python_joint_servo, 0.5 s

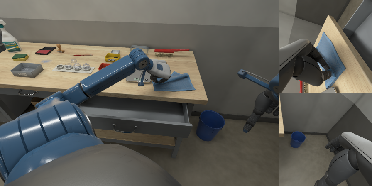R joints 80 18 -78 108 46 -98 82, 699 83 1038, 0 0 -100, 100 0 0, 136, tips 21 -16 175, 30 148 177, 6 149 178, -18 150 173, -40 147 146. L joints -3 56 12 114 50 -63 -32, 670 595 920, 31 43 -85, -81 59 0, 0, tips 20 -55 175, 23 -76 177, 9 -64 89, -14 -62 79, -31 -59 72. Torso joints 377. Camera 109 70 1498, 46 59 -67, 79 -62 0
right.servo_j([1.401, 0.310, -1.360, 1.877, 0.807, -1.709, 1.426])
right.gripper.move(0.136)
right.move_thumb(0.021, -0.016, 0.175)
right.move_index(0.030, 0.148, 0.177)
right.move_middle(0.006, 0.149, 0.178)
right.move_ring(-0.018, 0.150, 0.173)
right.move_little(-0.040, 0.147, 0.146)
left.servo_j([-0.059, 0.978, 0.209, 1.985, 0.870, -1.095, -0.562])
left.gripper.move(0.000)
left.move_thumb(0.020, -0.055, 0.175)
left.move_index(0.023, -0.076, 0.177)
left.move_middle(0.009, -0.064, 0.089)
left.move_ring(-0.014, -0.062, 0.079)
left.move_little(-0.031, -0.059, 0.072)
torso.move(0.377)

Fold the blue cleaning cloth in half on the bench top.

left.servo_j([-0.057, 0.980, 0.208, 1.983, 0.873, -1.097, -0.562])
left.gripper.move(0.016)
left.move_thumb(0.021, -0.038, 0.176)
left.move_index(0.021, -0.095, 0.178)
left.move_middle(0.009, -0.063, 0.101)
left.move_ring(-0.014, -0.058, 0.090)
left.move_little(-0.030, -0.055, 0.082)
